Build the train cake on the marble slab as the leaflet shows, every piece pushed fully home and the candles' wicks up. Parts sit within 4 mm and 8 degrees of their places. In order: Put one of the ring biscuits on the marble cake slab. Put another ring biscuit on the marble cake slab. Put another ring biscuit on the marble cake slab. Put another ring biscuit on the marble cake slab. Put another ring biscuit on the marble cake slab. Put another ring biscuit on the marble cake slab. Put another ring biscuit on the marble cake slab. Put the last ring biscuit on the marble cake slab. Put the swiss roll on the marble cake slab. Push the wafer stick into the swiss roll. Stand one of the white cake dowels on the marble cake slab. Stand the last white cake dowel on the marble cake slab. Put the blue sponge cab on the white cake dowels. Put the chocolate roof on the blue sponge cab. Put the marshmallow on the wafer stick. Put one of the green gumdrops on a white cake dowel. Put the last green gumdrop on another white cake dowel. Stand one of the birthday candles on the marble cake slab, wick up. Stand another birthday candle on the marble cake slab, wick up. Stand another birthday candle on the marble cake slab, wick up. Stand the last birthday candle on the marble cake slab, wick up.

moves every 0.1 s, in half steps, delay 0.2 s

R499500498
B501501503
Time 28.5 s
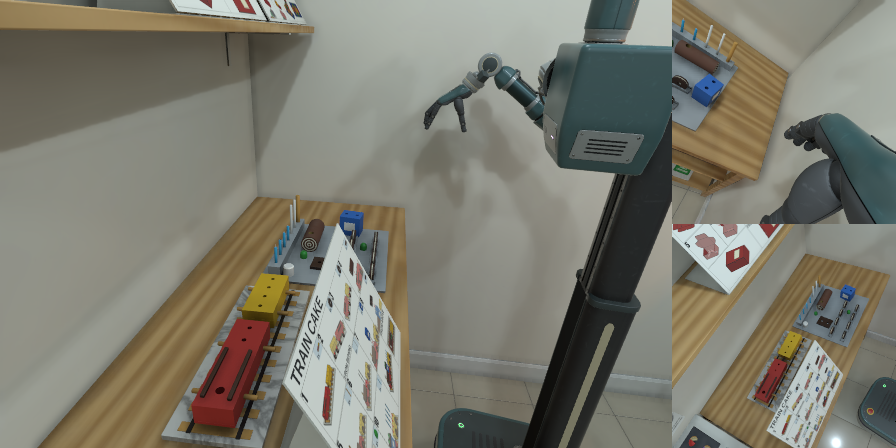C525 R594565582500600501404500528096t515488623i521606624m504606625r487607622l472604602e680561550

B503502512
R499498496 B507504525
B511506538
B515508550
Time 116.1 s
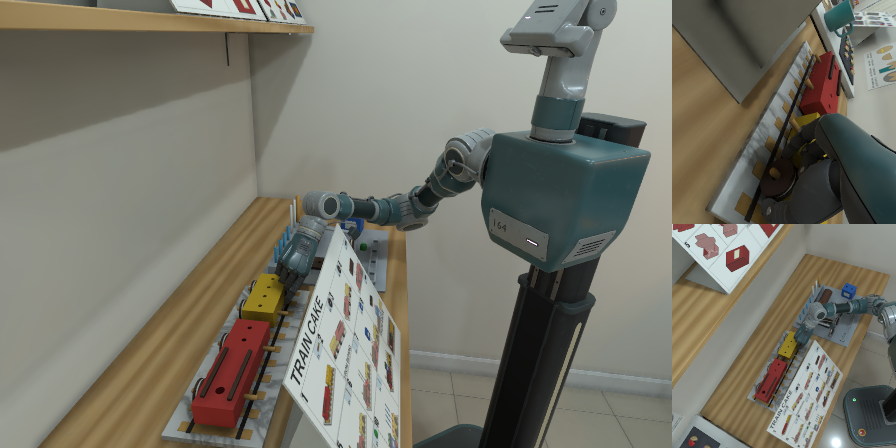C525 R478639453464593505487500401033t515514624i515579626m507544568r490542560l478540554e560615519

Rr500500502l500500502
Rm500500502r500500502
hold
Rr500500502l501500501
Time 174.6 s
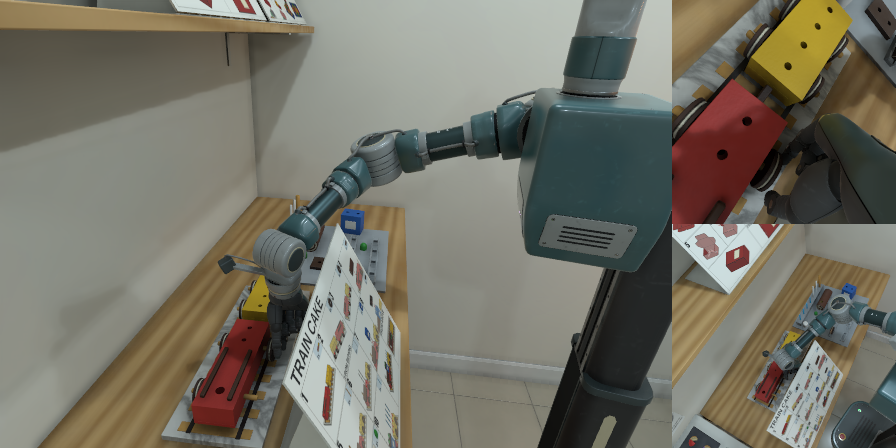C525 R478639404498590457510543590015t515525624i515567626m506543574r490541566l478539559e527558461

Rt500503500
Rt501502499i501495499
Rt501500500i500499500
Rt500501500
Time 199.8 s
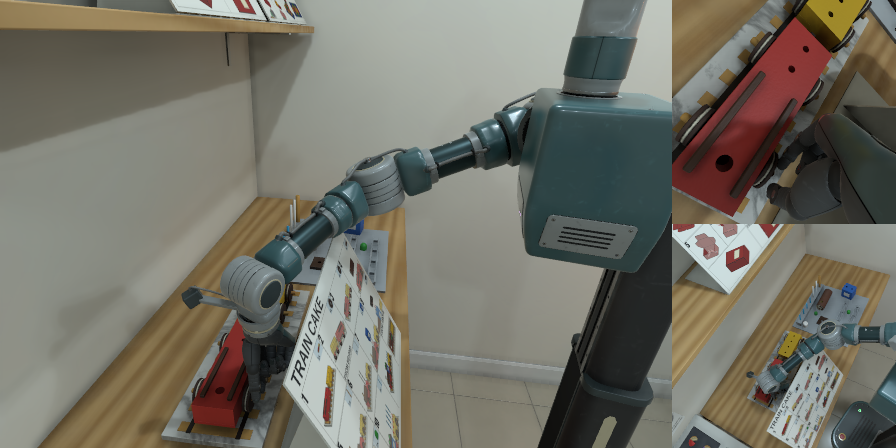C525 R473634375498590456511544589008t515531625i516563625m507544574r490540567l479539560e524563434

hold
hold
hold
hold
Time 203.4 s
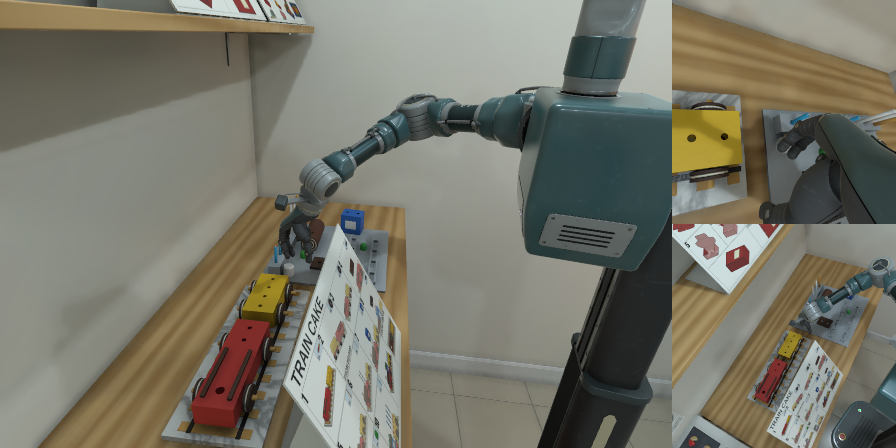C525 R482624474515598489426519565057t515511624i523583626m506583625r490540566l479539559e560543507

R510510610504470510500e565492532
R512510608504470510500e562496527
R513510610504468510500e554496522
R513510610504468510500
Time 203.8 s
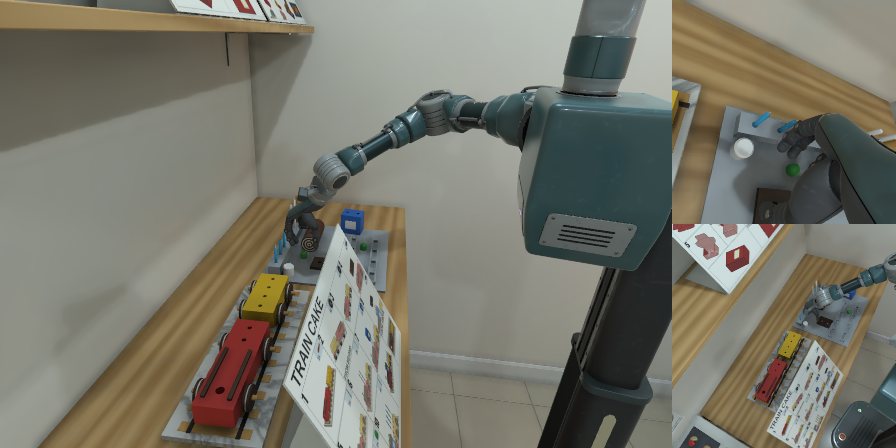C525 R484626497512599495413513548057t515511624i523583626m506583625r490540566l479539559e573541513

R512510608503470508500
R513510606503470508500
R512510601503470508500
R509506589503476508500
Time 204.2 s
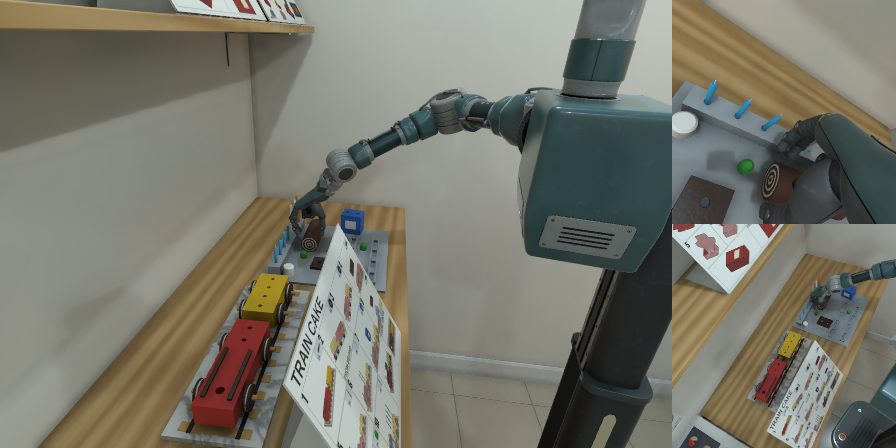C525 R487629520507600498404508528057t515511624i523583626m506583625r490540566l479539559e581541516

R509504570502480506500
R506502539500488504500e498512497
R504500514501494502500e498504497
R501498497
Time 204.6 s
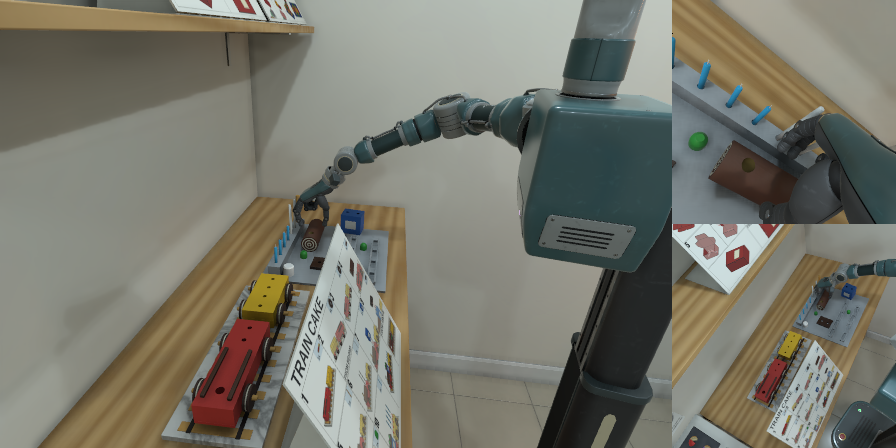C525 R488631536504600500401504514057t515511624i523583626m506583625r490540566l479539559e583544516

hold
hold
hold
hold
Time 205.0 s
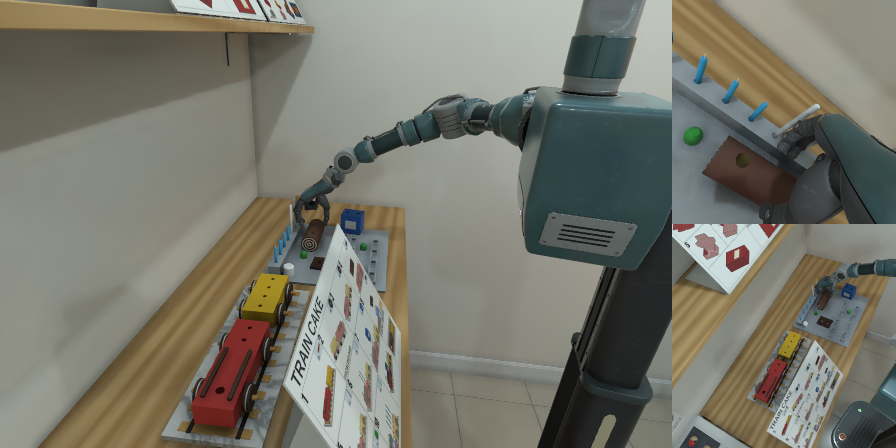C525 R488631536503600500401503513057t515511624i523583626m506583625r490540566l479539559e582544516

R503496493
R502496492
hold
hold
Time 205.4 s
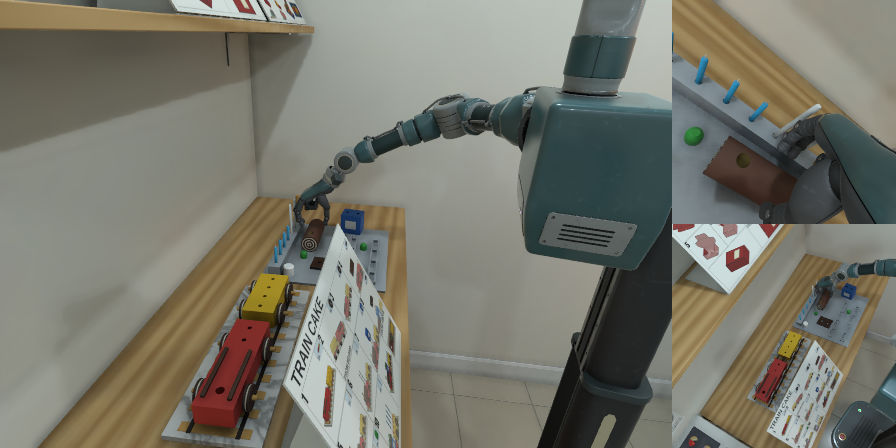C525 R488630535503600500401503513057t515511624i523583626m506583625r490540566l479539559e582544516

hold
hold
hold
hold
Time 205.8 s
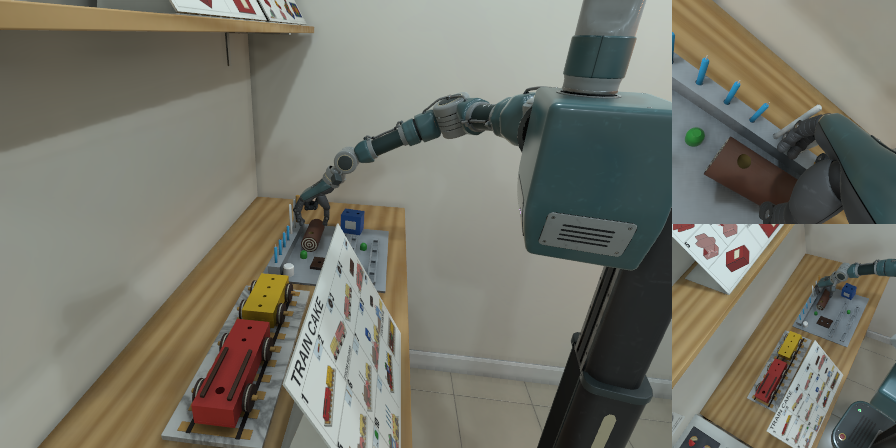C525 R488630535503600500401503513057t515511624i523583626m506583625r490540566l479539559e582544516

hold
hold
hold
hold
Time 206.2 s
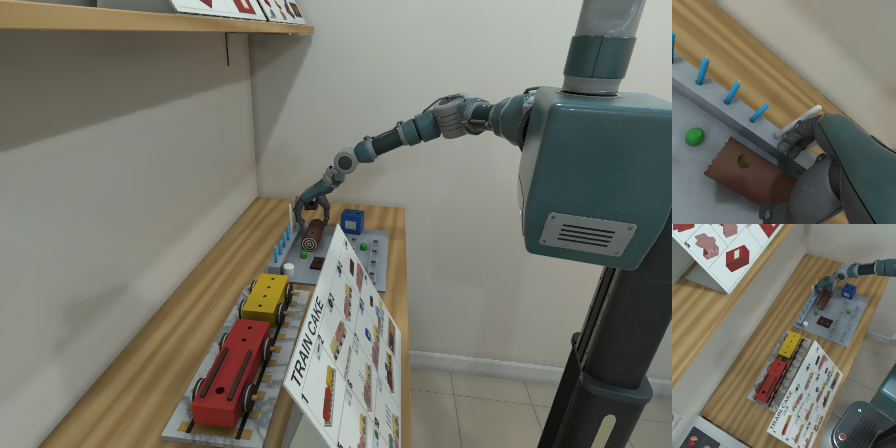C525 R488630535503600500401503513057t515511624i523583626m506583625r490540566l479539559e582544516

hold
hold
hold
hold
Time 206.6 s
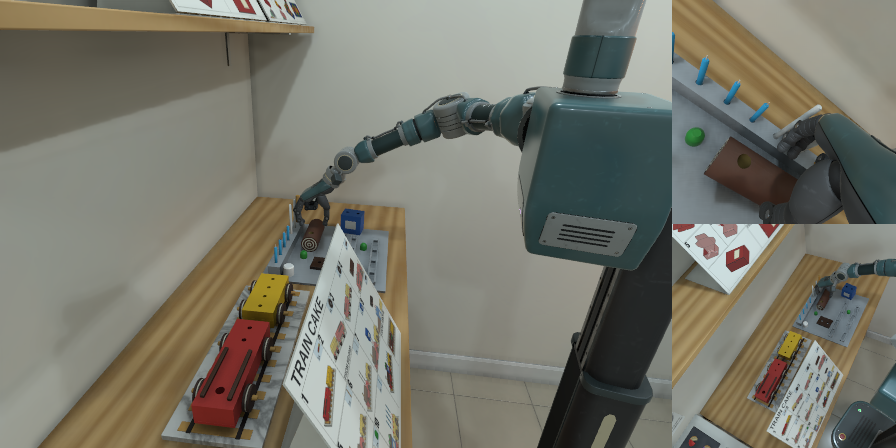C525 R488630535503600500401503513057t515511624i523583626m506583625r490540566l479539559e582544516

hold
hold
hold
hold
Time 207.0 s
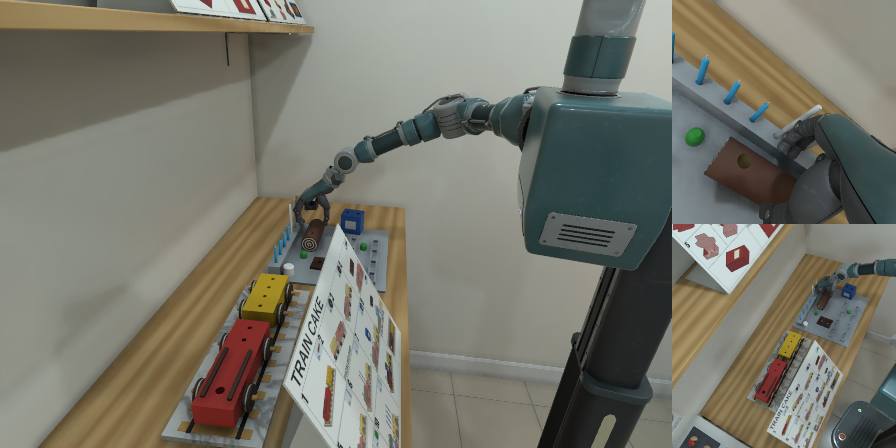C525 R488630535503600500401503513057t515511624i523583626m506583625r490540566l479539559e582544516

hold
hold
hold
hold
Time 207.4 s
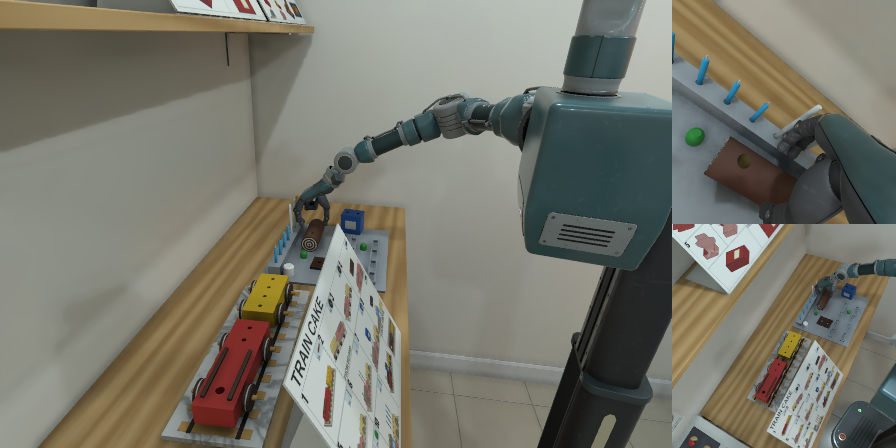C525 R488630535503600500401503513057t515511624i523583626m506583625r490540566l479539559e582544516

hold
hold
R502514496501500502500
R503528493
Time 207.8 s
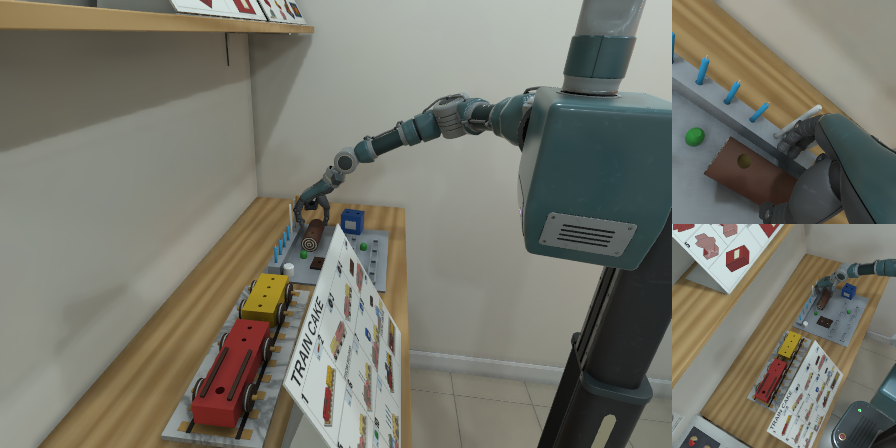C525 R488630535503600500401503513057t515511624i523583626m506583625r490540566l479539559e582544516

R503538493
R501536494
R501536497
R502532496
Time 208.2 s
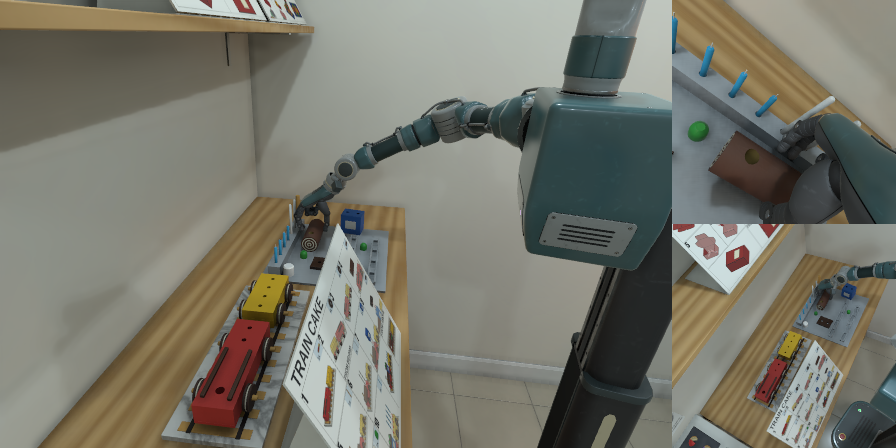C525 R488637535503600500401503513057t515511624i523583626m506583625r490540566l479539559e581548515

R502518496
R504508495
R502508496t500505500i500496500m500496501
hold
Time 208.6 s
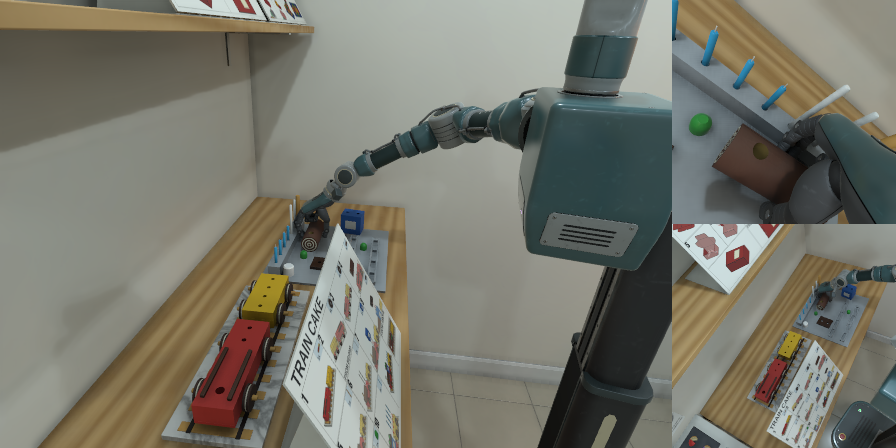C525 R488641535502600501401501514057t515511624i523583626m506583625r490540566l479539559e580550514

Rt500505500i500496500m500496501
Rt500499500i500495500m500495500
Ri500495500m500502500
Ri500494500
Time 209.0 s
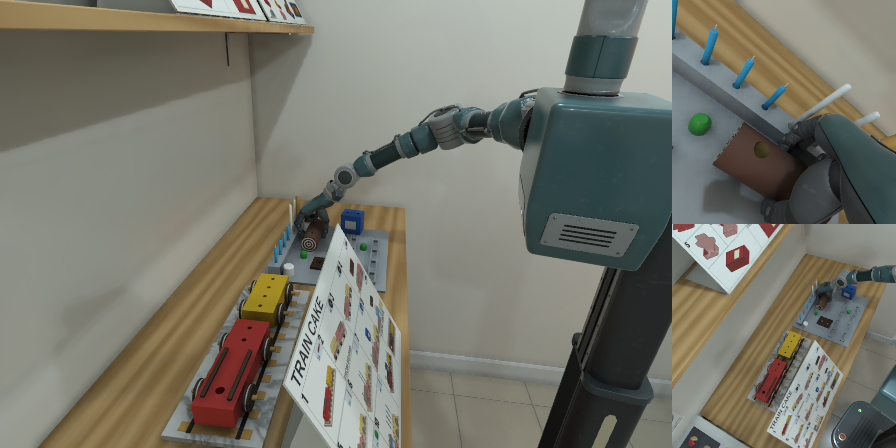C525 R488642535502600501401502514049t515514624i523578626m506577625r490540566l479539559e579551514

Ri500494500
Rt500505500i500499500m500498500r500500499l500500499
Rr500500498l500500498
Rt500506500m500497500r500500497l500500497
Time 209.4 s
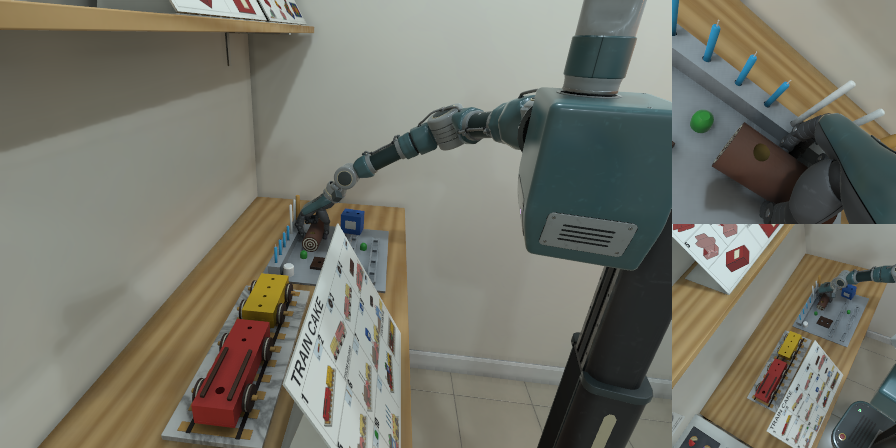C525 R489642535503600500401503513049t515512625i523574626m506577625r490540566l479539559e579551514

Ri500497499
Rm500498500r500501498
hold
hold
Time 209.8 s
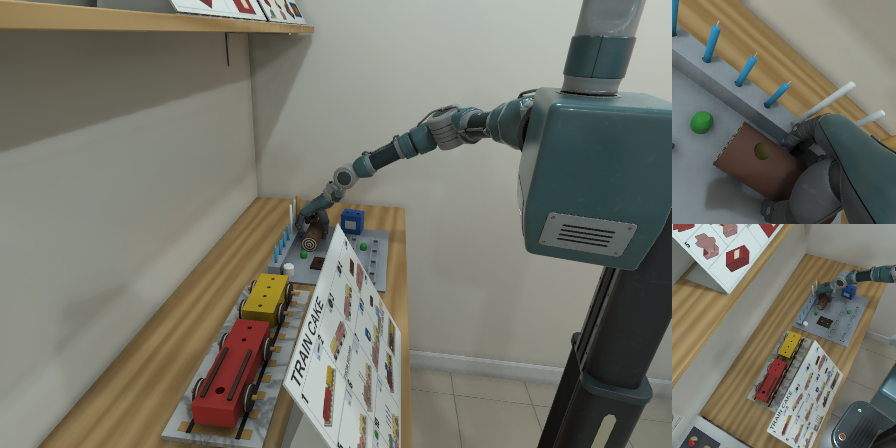C525 R488642535503600500401503513046t515514625i524575625m506575625r490540563l478539556e579551514

R502478492
R500460486
R496448472
R494450449e503462508
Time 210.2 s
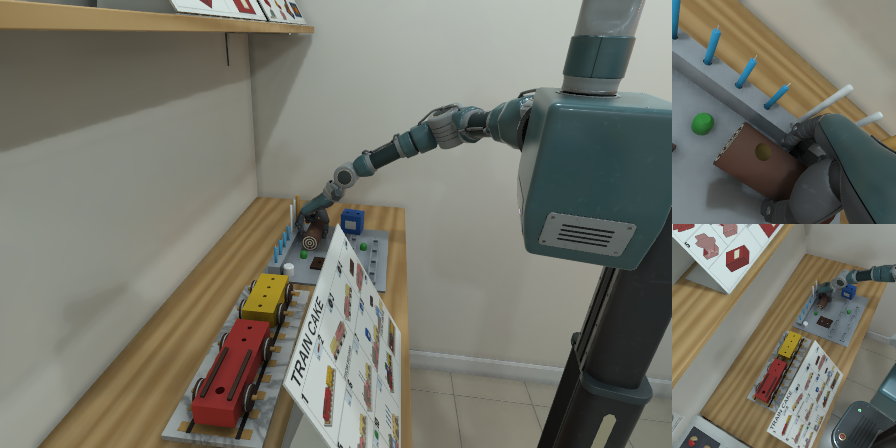C525 R488639534503600500401503514045t515514625i524574625m506575625r490541562l478539556e580548515

R488450425
R483452406
R481458396
R482464393t501504500r500500499l501501499
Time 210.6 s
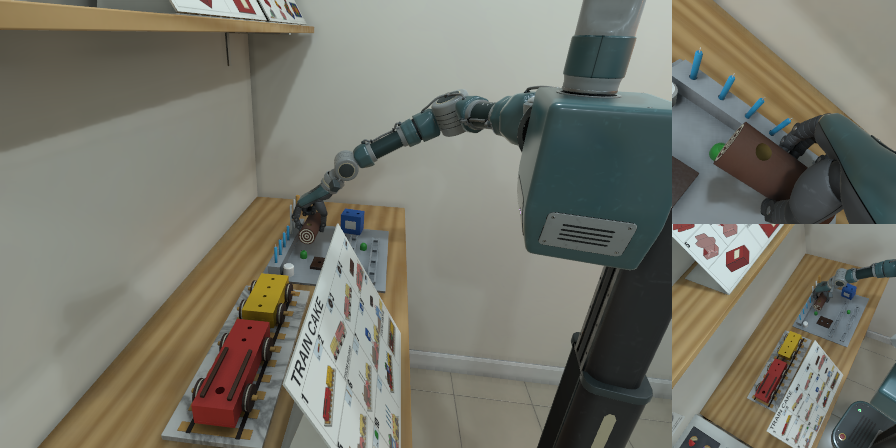C525 R485629521502600501401502513045t515515625i524574625m506575625r490541562l478539556e581541516

R481470391
R481472391e471492492
R481476391
R480478390
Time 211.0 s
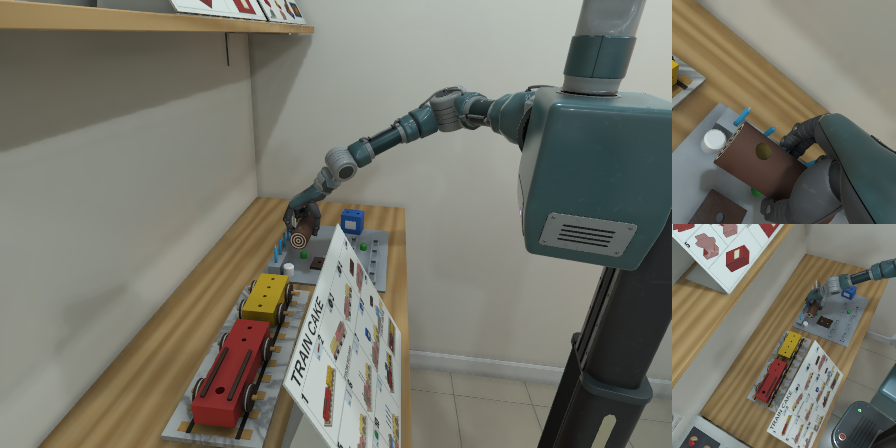C525 R481623500502600501401502514045t515515625i524574625m506575625r490541561l479540555e577539515

R480480390
R480482390500498500500
R481484389e445506473
R481486389e439504468
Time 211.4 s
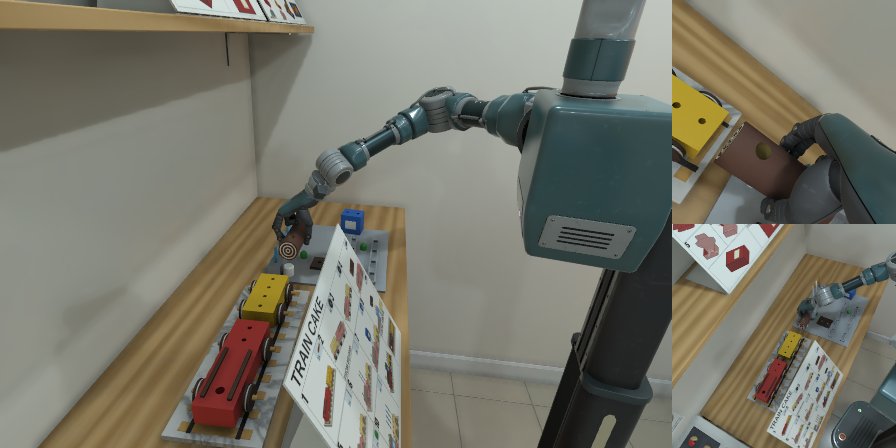C525 R477619478502600501401502513044t515515625i524574625m506575625r490541561l479540555e569540512

R480488390e436506463
R480492390e436508460
R481492389e435510454
R480492387e432510446
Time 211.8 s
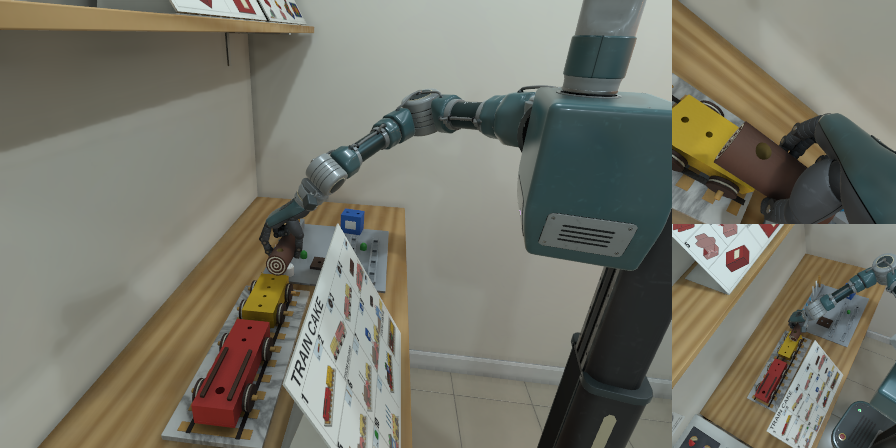C525 R472617456502600500401502513044t515515625i524574625m506575625r490541561l479540555e556541504

R480496387e435512442
R480498390e436512437
R481500391e441516433
R480502390e441512426
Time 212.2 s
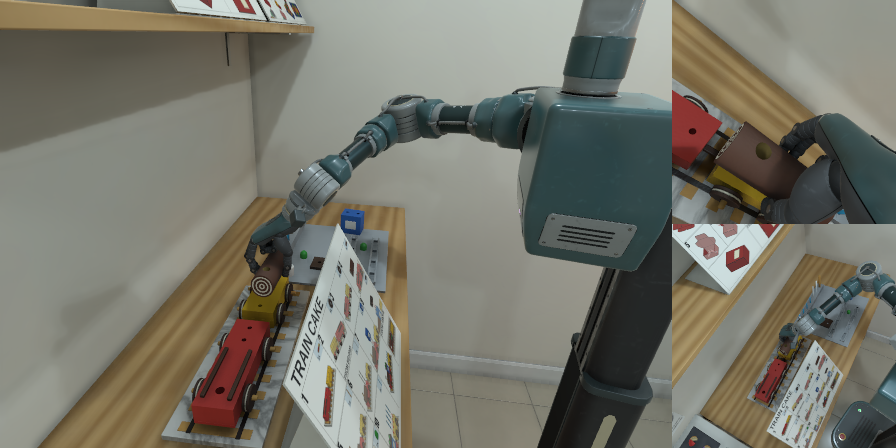C525 R468616434502600500401502513044t515515625i524574625m506575625r490541561l479540555e542543493

R480506390500498500500
R480506390
R481510389
R481514389e459522405
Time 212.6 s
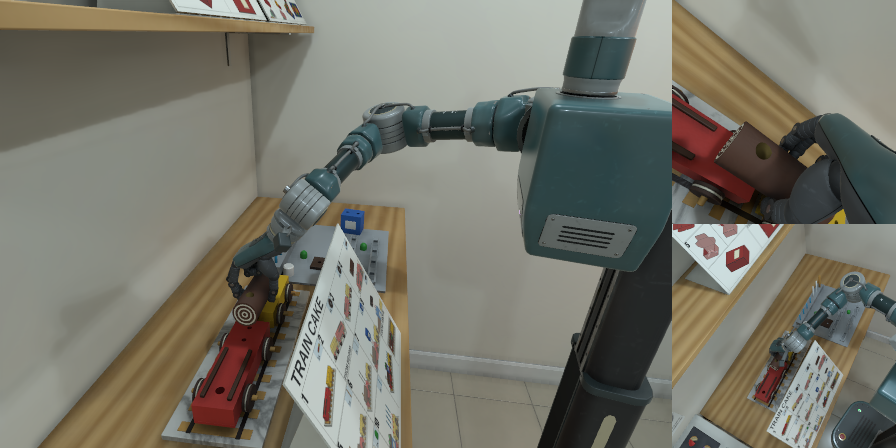C525 R463617412503600500401502512044t515516625i524574625m506575625r490541561l479540555e531547477

R482518393e464520402
R482520398e475532405
R486520414e490548421
R490516435e499548439
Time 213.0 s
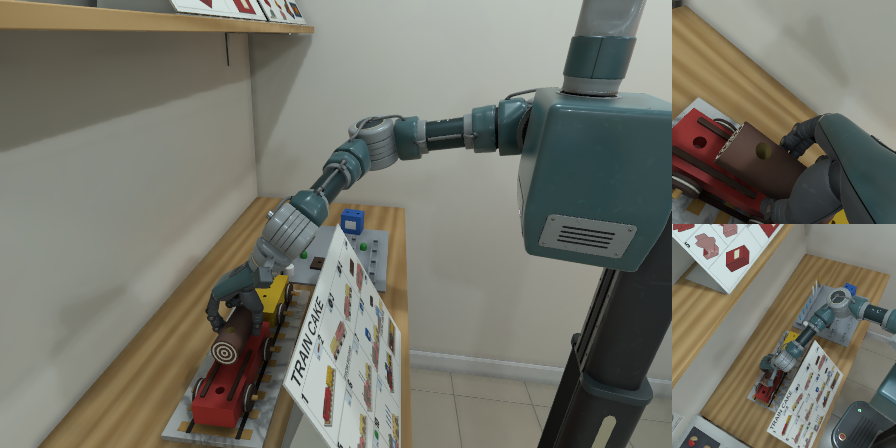C525 R459621390503600500401503512044t515516625i524574625m506575625r490541561l479540555e524552458

R496510467
R500502488
hold
hold
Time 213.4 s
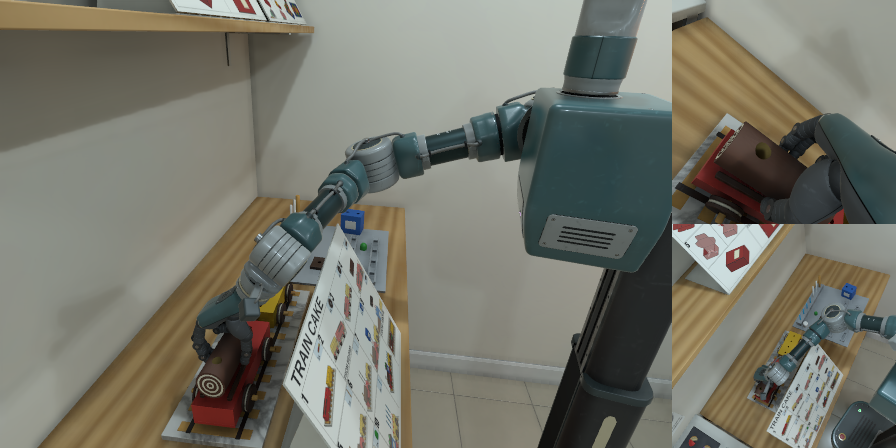C525 R458624382503600500401503512044t515516625i524574625m506575625r490541561l479540555e524558449

hold
hold
hold
R501500502
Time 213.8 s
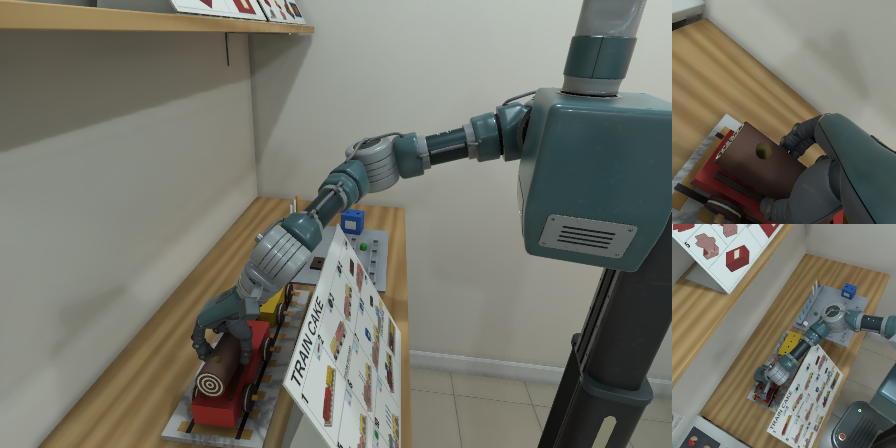C525 R458624382502600500401502512044t515516625i524574625m506575625r490541561l479540555e524558449

hold
hold
R503500501
hold
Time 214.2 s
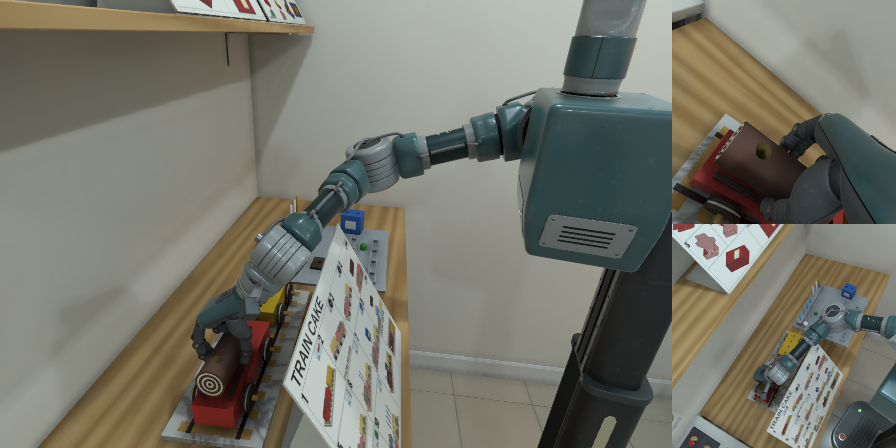C525 R457624382502600500401502512044t515516625i524574625m506575625r490541561l479540555e524558449

hold
hold
hold
hold
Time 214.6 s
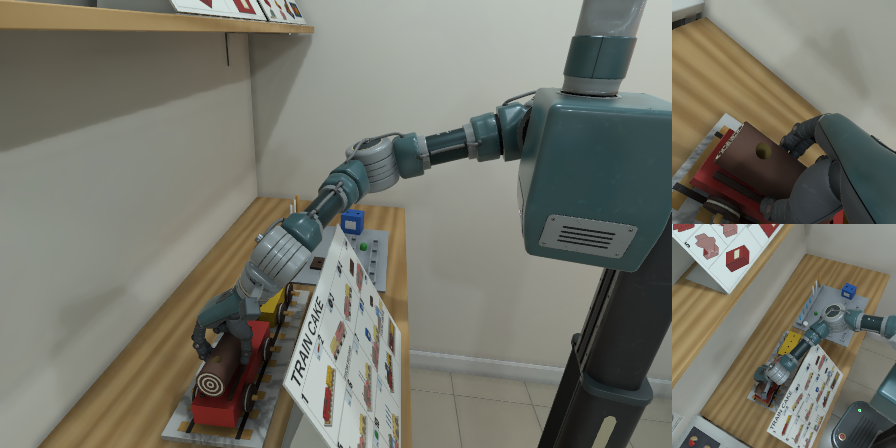C525 R458624382502600500401502512044t515516625i524574625m506575625r490541561l479540555e524558450

hold
hold
hold
hold
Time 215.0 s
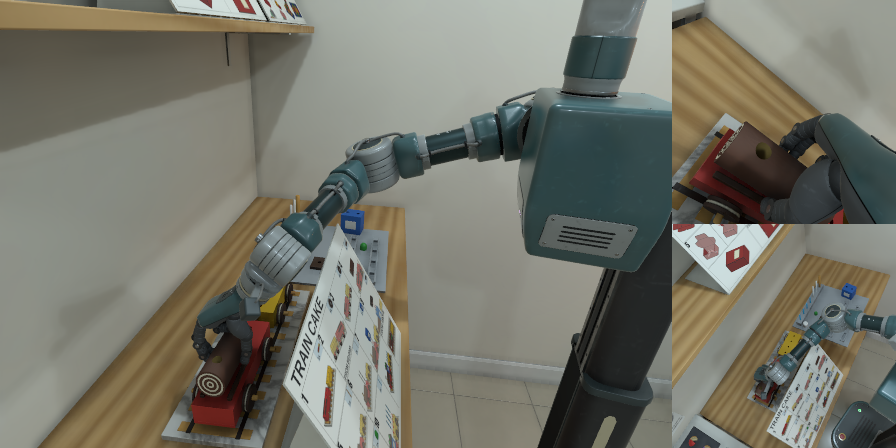C525 R458624382502600500401502512044t515516625i524574625m506575625r490541561l479540555e524558450

hold
hold
hold
hold
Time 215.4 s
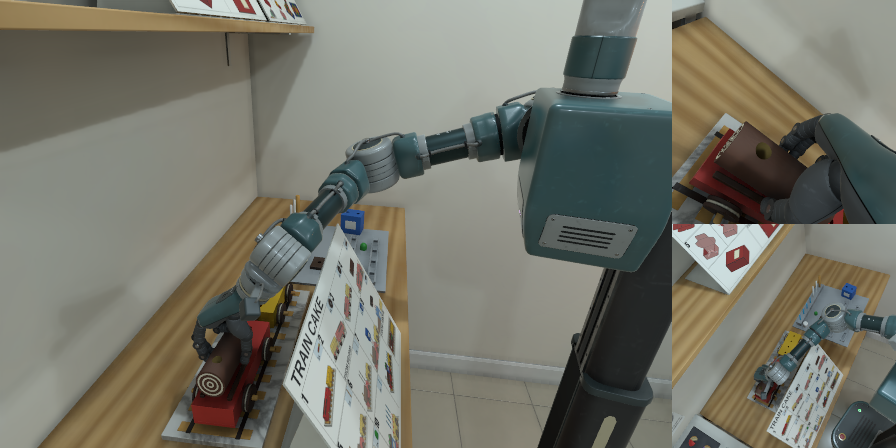C525 R458624382502600500401502512044t515516625i524574625m506575625r490541561l479540555e524558450

hold
hold
hold
R500500500503496498500
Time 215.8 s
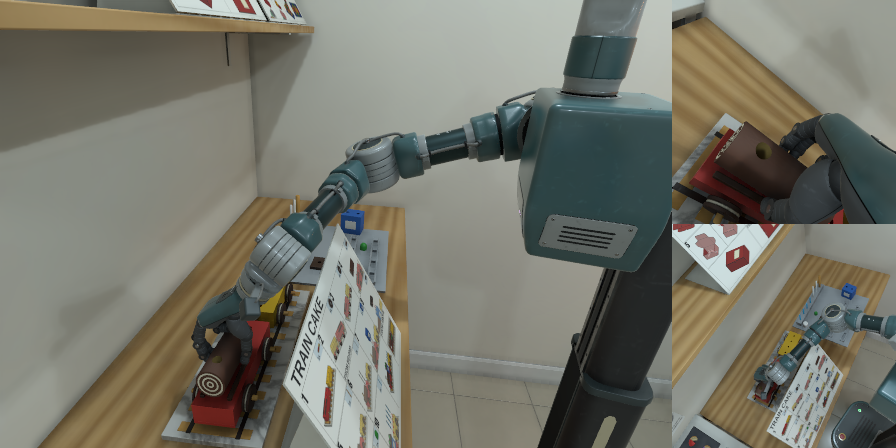C525 R458624382502600500401502512044t515516625i524574625m506575625r490541561l479540555e524558450

R500500500507494496500e501508490
R499504498507494496500
R502508496e506524491
R502508499e507522496
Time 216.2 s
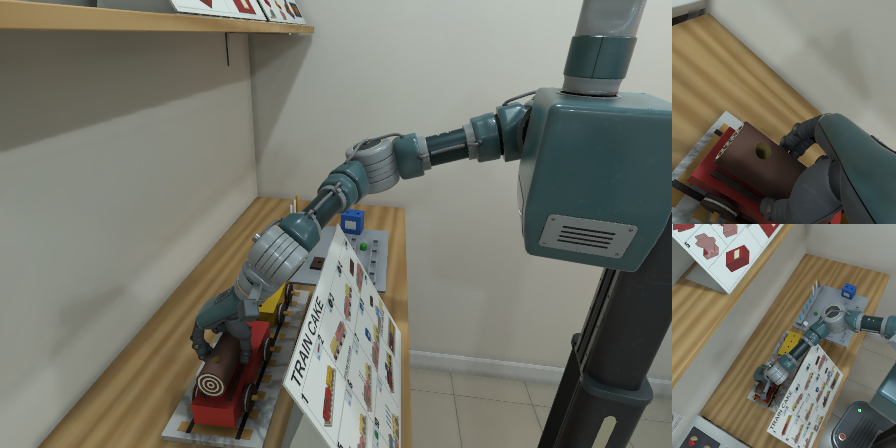C525 R457624382505600503401504509044t515516625i524574625m506575625r490541561l479540555e524559448

R503506501e508522497
R501506502e506516498
R502508499e507520496
R502508499
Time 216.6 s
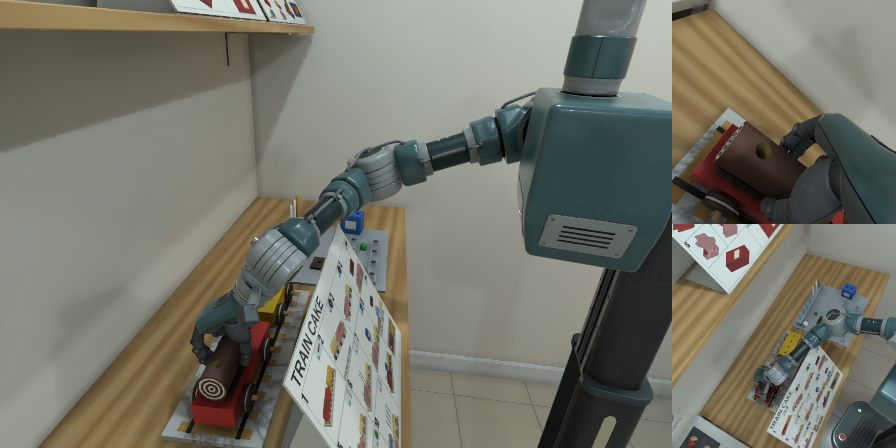C525 R457626382505600504401505509044t515516625i524574625m506575625r490541561l479540555e525563448

R503508498
hold
hold
Rt500504499i500496500m500497499
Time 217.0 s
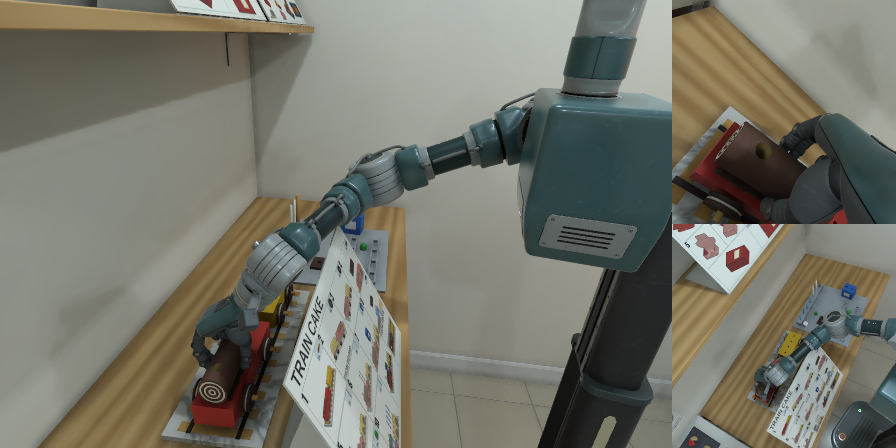C525 R457628382505600504401504509044t515516625i524574625m506575625r490541561l479540555e526565447

hold
hold
hold
hold
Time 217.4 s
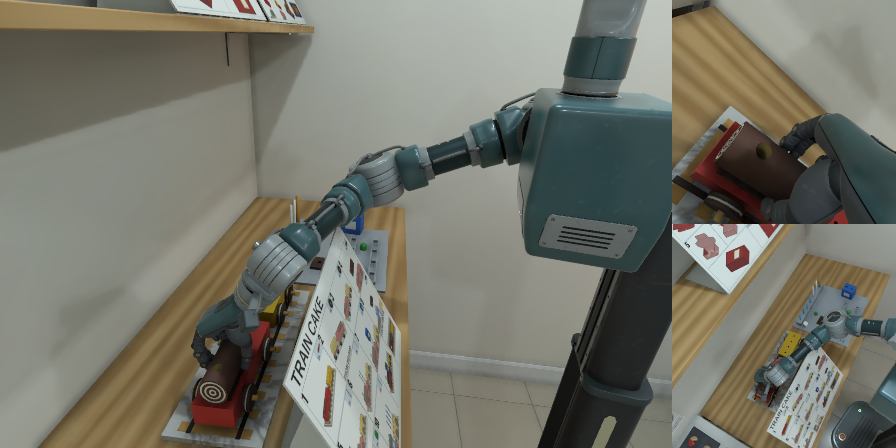C525 R457628382505600504401504509043t515515624i524573626m506574625r490541561l479540555e526565447

hold
hold
hold
hold
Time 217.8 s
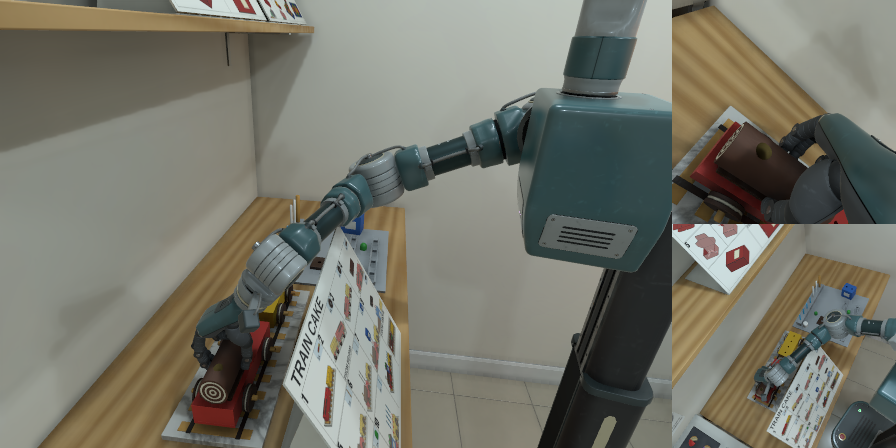C525 R457628382505600504401504509043t515515624i524573626m506573625r490541561l479540555e526565447

hold
hold
hold
hold
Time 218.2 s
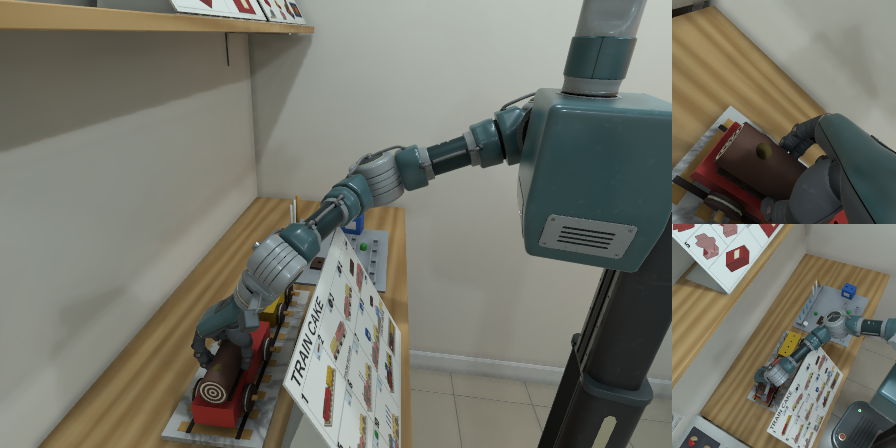C525 R457628382505600504401504509043t515516624i524573626m506573625r490541561l479540555e526565447

hold
hold
hold
hold
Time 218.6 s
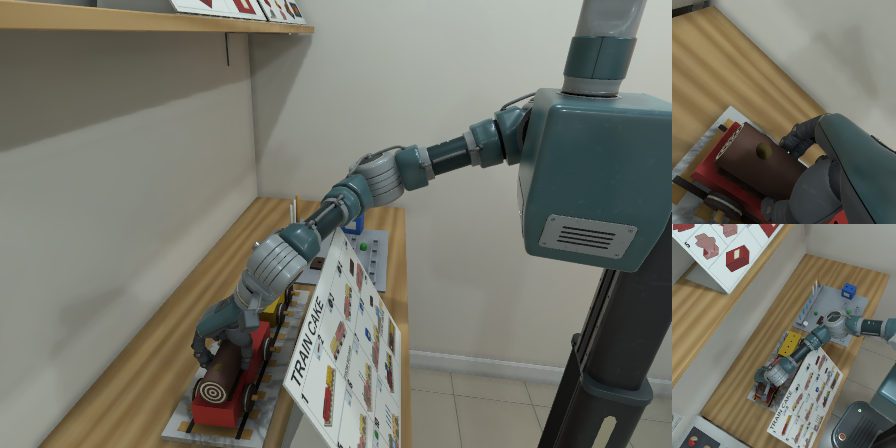C525 R457628382505600504401504509043t515516624i524573626m506573625r490541561l479540555e526565447

hold
hold
hold
hold
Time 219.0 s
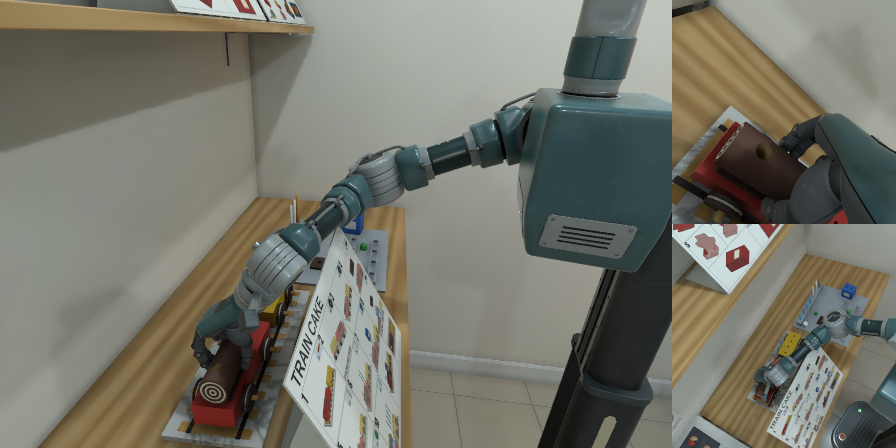C525 R457628382505600504401504509043t515516624i524573626m506573625r490541561l479540555e526565447

hold
hold
hold
hold
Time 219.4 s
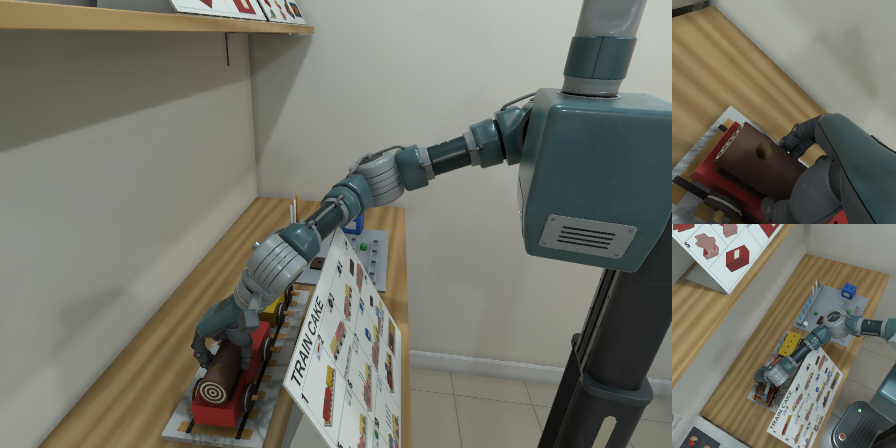C525 R457628382505600504401504509043t515516624i524573626m506573625r490541561l479540555e526565447

hold
hold
hold
hold
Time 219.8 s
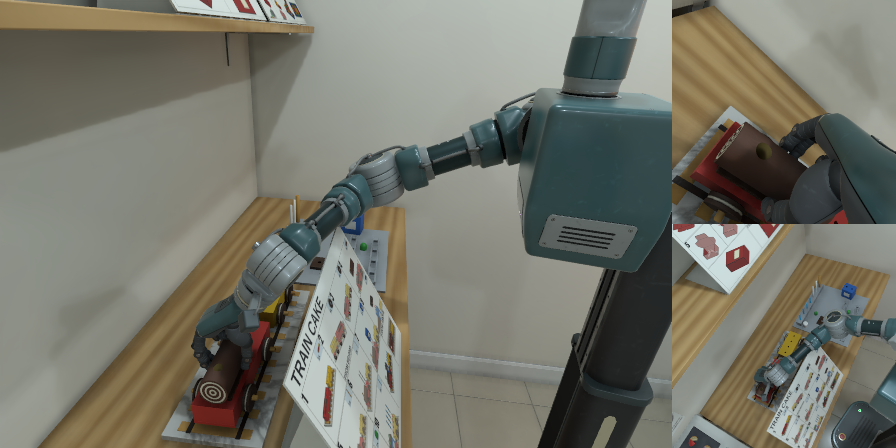C525 R457628382505600504401504509043t515516624i524573626m506573625r490541561l479540555e526565447

hold
hold
hold
hold
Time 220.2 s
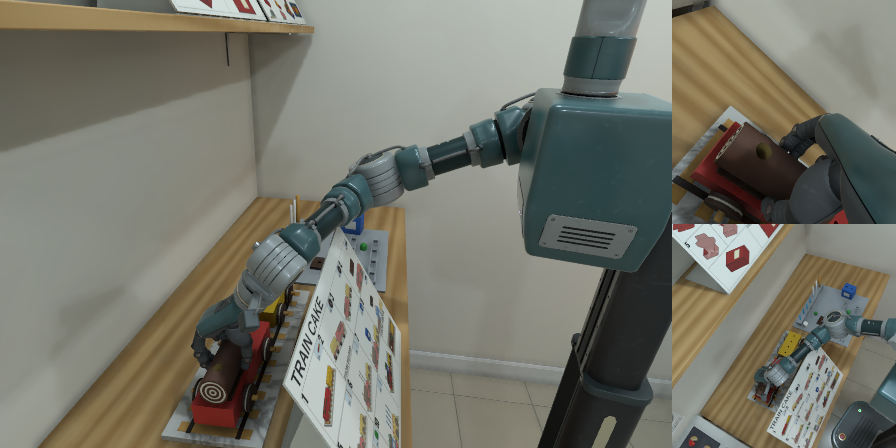C525 R457628382505600504401504509043t515516624i524573626m506573625r490541561l479540555e526565447

hold
hold
hold
hold
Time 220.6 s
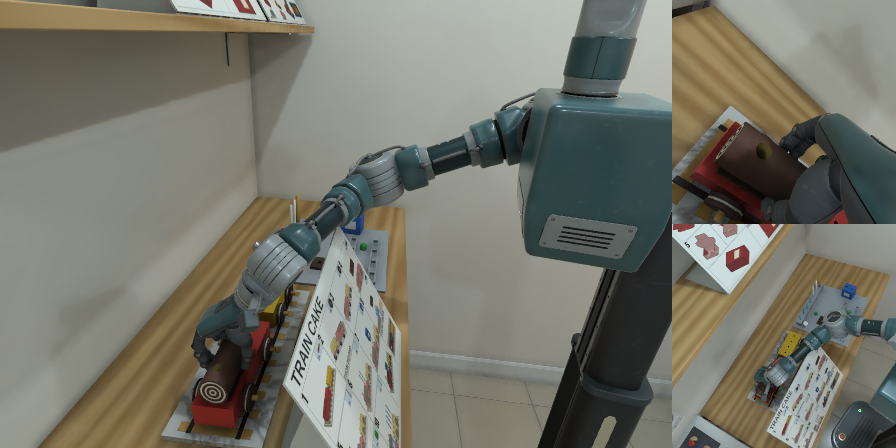C525 R457628382505600504401504509043t515516624i524573626m506573625r490541561l479540555e526565447

hold
hold
hold
hold
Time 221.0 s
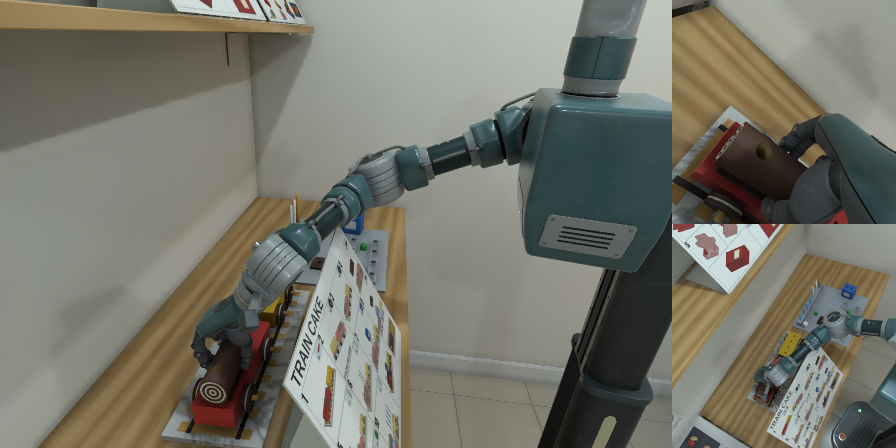C525 R457628382505600504401504509043t515516624i524573626m506573625r490541561l479540555e526565447

Rt501504500
Rt500502500i500499500m500499500
Rt500499500i500501500m500501500
hold
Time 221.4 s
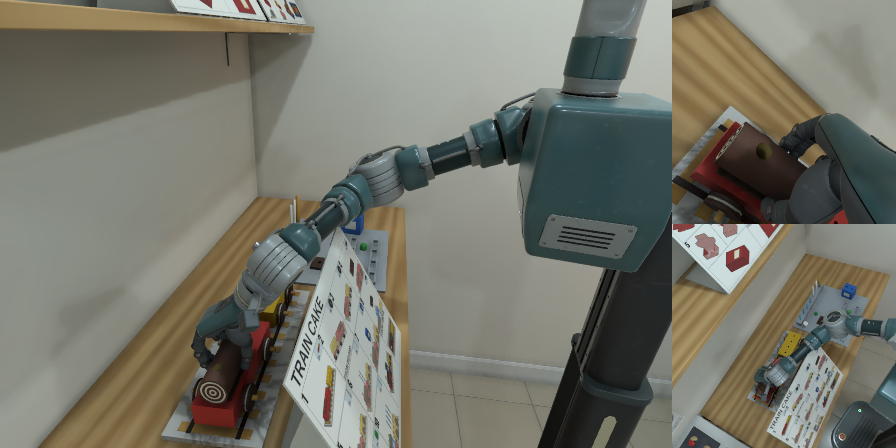C525 R457628382505600504401504509043t515515624i524573626m506573625r490541561l479540555e526565447

Rt500498500i500502500m500502500
Rt500498500i500502500m500502500
Rt500497500i500503500m500504500
Rt500494500i500508500m500507500r500500502l500500502
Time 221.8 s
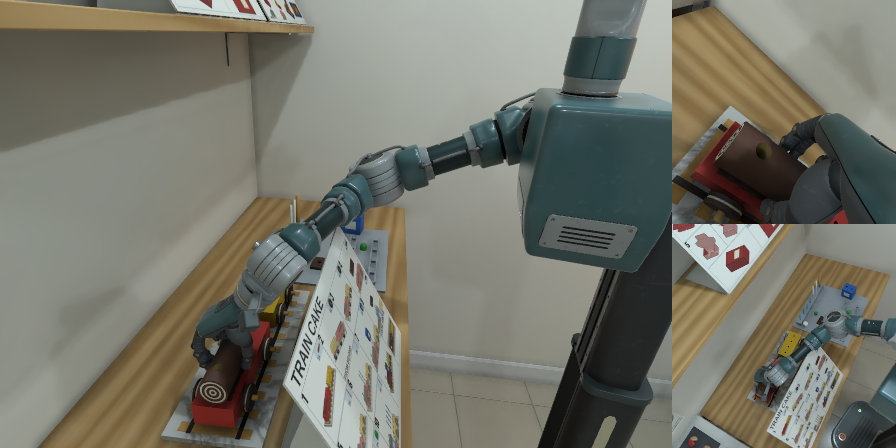C525 R457628382505600504401504509047t515513624i524575626m506576625r490541561l479540555e526565447

Rt500497500l500499502
Rt500499500m500504500r500499503l500499503
Rr500500502
Rr500500502l500500502
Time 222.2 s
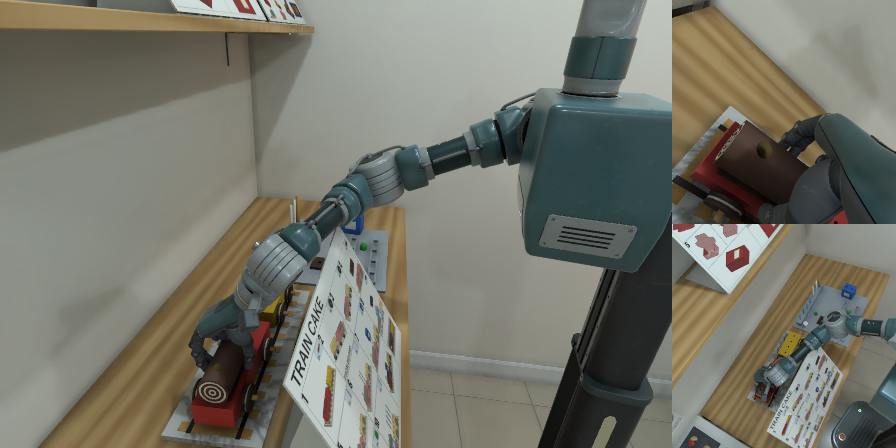C525 R457628382505600504401504509058t515509624i524583626m506582625r490541564l479539558e526565447

hold
hold
hold
R502496499
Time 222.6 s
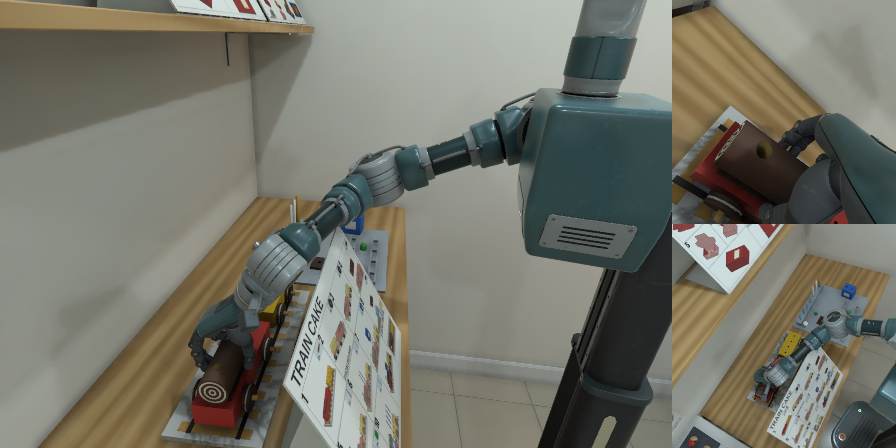C525 R457628382505600504401504509058t515510624i524583626m506583625r490541566l479539560e526565447

R502478499
R501456502
R502446506
R504450514t500503500i500498500m500497500
